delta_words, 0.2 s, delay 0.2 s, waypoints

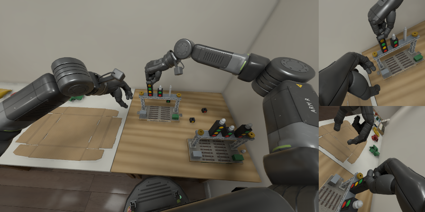R -37 347 453, -17 97 14, -98 -18 5, 0, tips 35 65 102, 20 42 63, 6 41 62, -10 38 59, -22 38 54. L -134 345 321, 26 97 -3, -7 -1 -100, 36, tips 15 -21 124, 24 -72 126, 7 -72 125, -10 -40 66, -21 -39 60. Base. Head -11 46. Camera 583, 1 76 65, 100 -1 0

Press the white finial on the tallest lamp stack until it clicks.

R down 2 away 3t500500500i500500501m500499502r500499500l500500500 L left 1 down 1 away 2 tipaway 0 open 1t500500500i500499500m500499500r500501500l499500500 B500500501 E502500
